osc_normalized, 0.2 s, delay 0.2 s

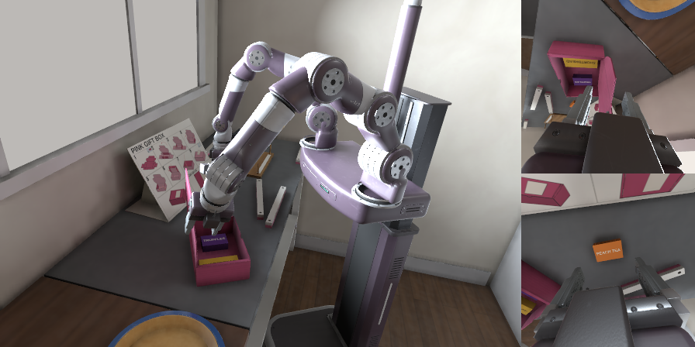R 385 -339 918, 0 0 -100, -51 -86 0, 94. L 524 151 1026, 18 -44 -88, 98 0 20, 56. Base. Camera 605 859 1529, -27 -86 -44, -96 27 7

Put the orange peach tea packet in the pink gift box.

[-0.009, 0.005, -0.177, 0.000, 0.000, 0.000, -1.00, -0.001, 0.003, 0.002, 0.000, 0.000, 0.000, -0.19, 0.000, 0.000, 0.000]
